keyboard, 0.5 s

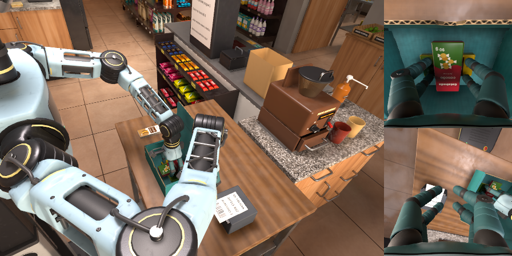R 58 571 391, 0 100 0, -71 0 70, 18, tips 19 -17 131, 19 17 131, -19 17 131, -19 -17 131. L -40 755 603, 0 100 0, -46 0 89, 59, tips 19 38 131, 19 -37 131, -19 -38 131, -19 38 131. Base. Camera 792, 4 66 75, 100 -6 0

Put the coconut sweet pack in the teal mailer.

L> a20 r82 w33 z4
